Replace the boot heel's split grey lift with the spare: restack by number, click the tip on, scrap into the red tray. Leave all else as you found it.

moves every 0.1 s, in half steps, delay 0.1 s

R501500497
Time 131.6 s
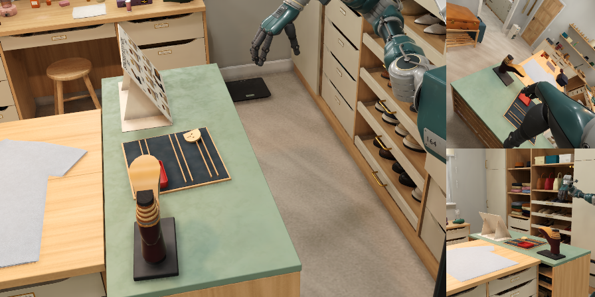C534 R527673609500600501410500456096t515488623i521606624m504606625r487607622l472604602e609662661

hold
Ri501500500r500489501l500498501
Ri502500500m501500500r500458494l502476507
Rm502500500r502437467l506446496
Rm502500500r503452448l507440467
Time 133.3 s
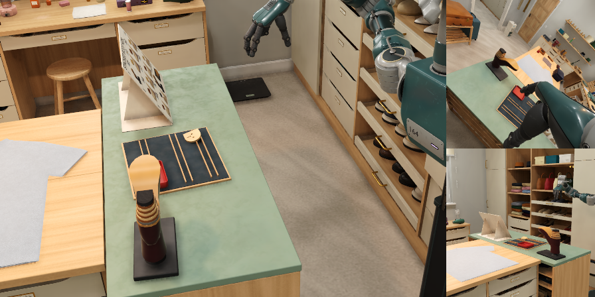C534 R521673628500600500409500460096t515488623i524605624m506606625r490540566l478539560e606662674

B506455483
B505456482
B505459484
B504464485
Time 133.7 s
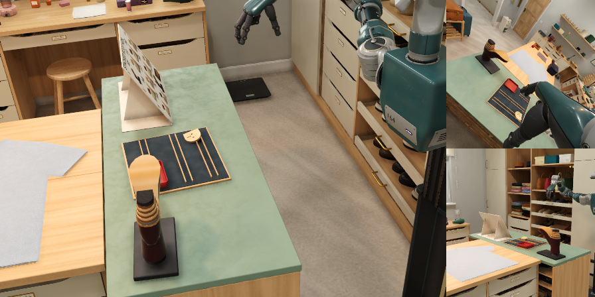C534 R515673649500600500407500464096t515488623i524605624m506606625r490540566l478539560e603662691

B504470488
B503477491
B502485494
B501493497
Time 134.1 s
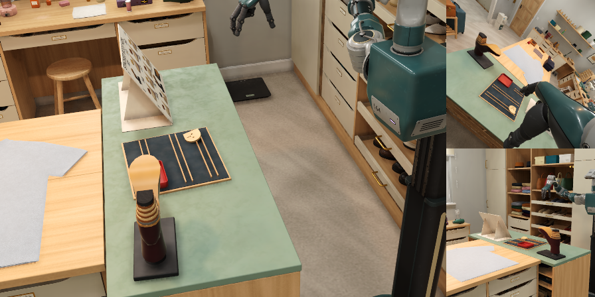C534 R512673663500600500406500467096t515488623i524605624m506606625r490540566l478539560e601662703

hold
hold
hold
hold
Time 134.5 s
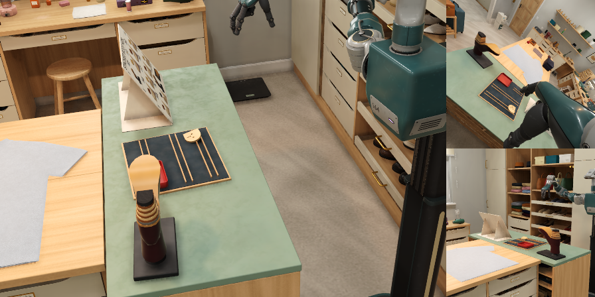C534 R512673664500600501405500467096t515488623i524605624m506606625r490540566l478539560e600662705

hold
hold
hold
hold
hold
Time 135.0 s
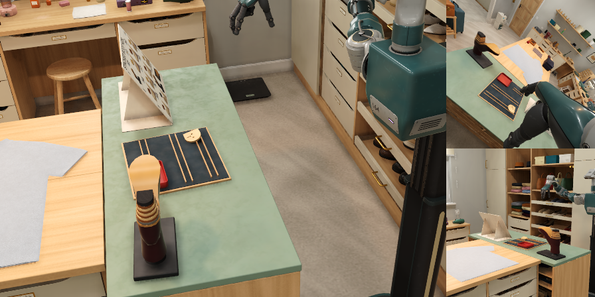C534 R512673664500600500405500468096t515488623i524605624m506606625r490540566l478539560e601662705

R496500498
R489502497497500499500
R481504495496502500500e479512504
R473504493493502500500e470514504
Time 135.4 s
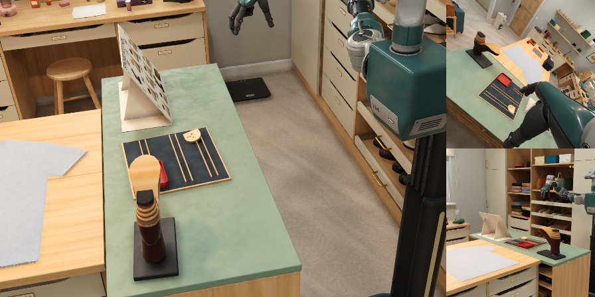C534 R511673664500600500405500468096t515488623i524605624m506606625r490540566l478539560e600662705

R463506492490502499500e461518505
R453510489490502499500e451520504
R444514485487504498500e443522502
R436514480487504498500e436522499
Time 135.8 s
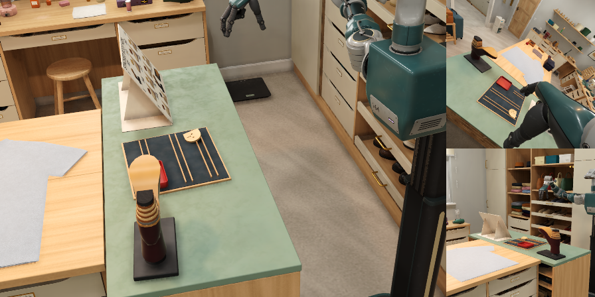C534 R504675663501600493405499469096t515488623i524605624m506606625r490540566l478539560e591665706

R432518476486504497500e427526495
R425522469486504497500e420532492
R418526461485504495500e413528485
R411530451487504494500
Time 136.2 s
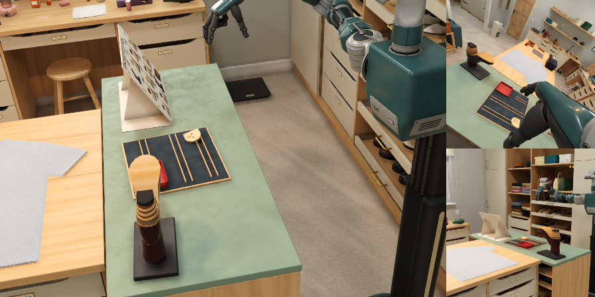C534 R490679658503599483404498472096t515488623i524605624m506606625r490540566l478539560e576671705

R410534440489506493500
R410534429490506492500e400526458
R411538419492504491500
R412540409494504490500
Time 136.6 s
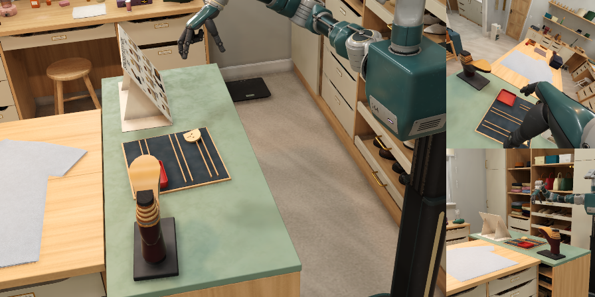C534 R471686647508596475403502475096t515488623i524605624m506606625r490540566l478539560e555677699

R416542397497504490500e405512436
R421540386498506492500e410498429
R429536379500506493500e413498419
R436538373503504493500e416506408
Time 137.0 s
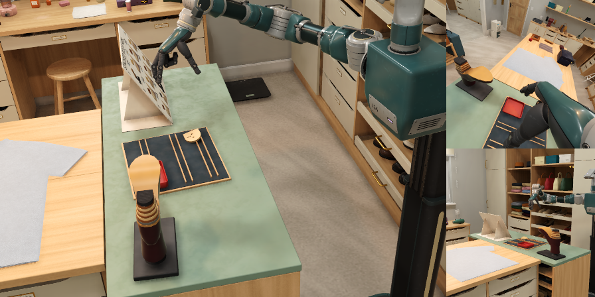C534 R453695626515595471403509478096t515488623i524605624m506606625r490540566l478539560e535680685

R444534366507504496500e420498399
R452532363510504497500
R463528363511504498500
R472526365513504502500
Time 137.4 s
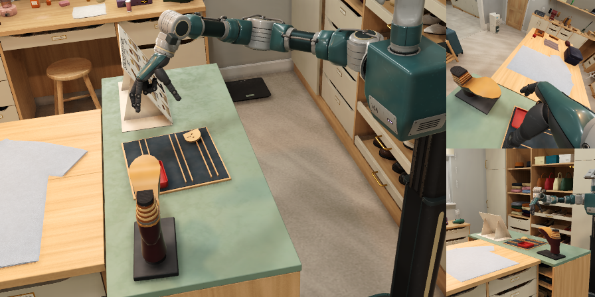C534 R440702599519595474403515481096t515488623i524605624m506606625r490540566l478539560e518680665

R481520369512504504500e458486392
R488516374513502506500e467484392
R494510379514502508500e477482392
R500508385513502511500e485486399
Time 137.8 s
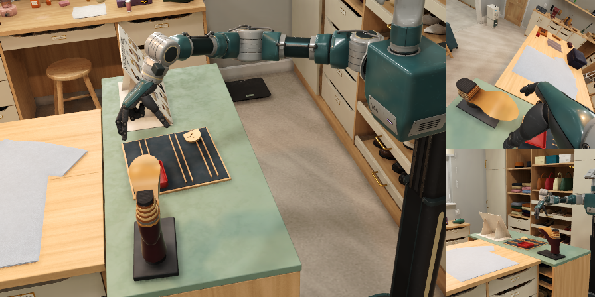C534 R435708570518597484402515484096t515488623i524605624m506606625r490540566l478539560e507677637

R503502393512502512500e491484405
R507500404512502512500e496484409
R510496412511502510500
R513500422509502511500
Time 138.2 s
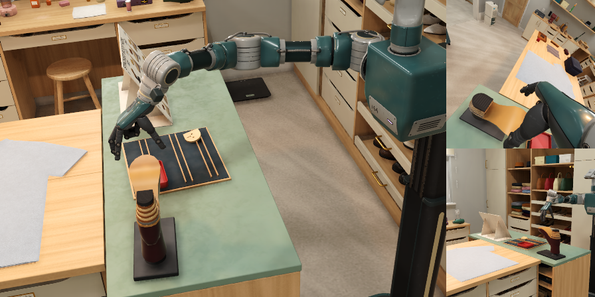C534 R434709549510599493401509486096t515488623i524605624m506606625r490540566l478539560e506673618

R512492432507502512500
R514494442507502512500
R512494455505500509500
R511496465504500507500
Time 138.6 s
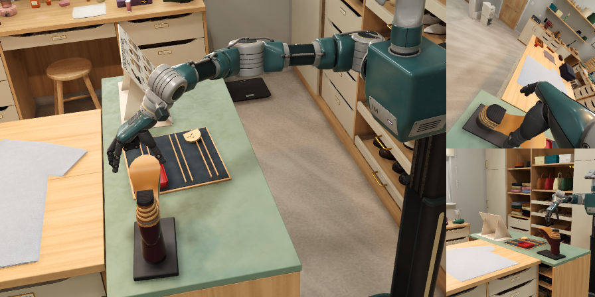C534 R436708535503600498401503488096t515488623i524605624m506606625r490540566l478539560e508672607

R509496476503500505500
R508496483502500503500
hold
hold
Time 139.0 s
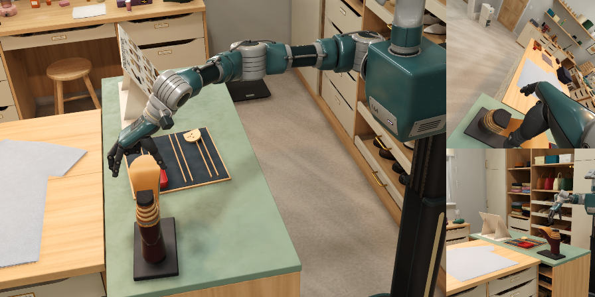C534 R437707531500600500401500488096t515488623i524605624m506606625r490540566l478539560e508671603

hold
hold
hold
R508498498
hold
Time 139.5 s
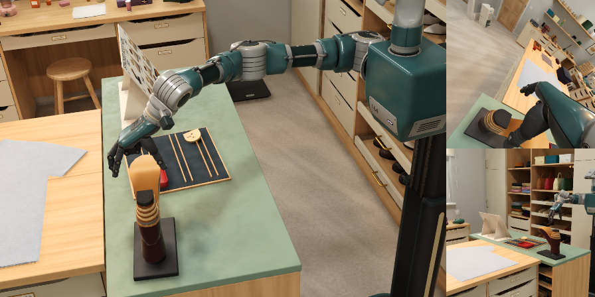C534 R437707531500600500401500488096t515488623i524605624m506606625r490540566l478539560e508671604

hold
hold
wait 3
R505510497t500505501i500491501m500494500
R505526497t500511501i500486501m500489500e500506500
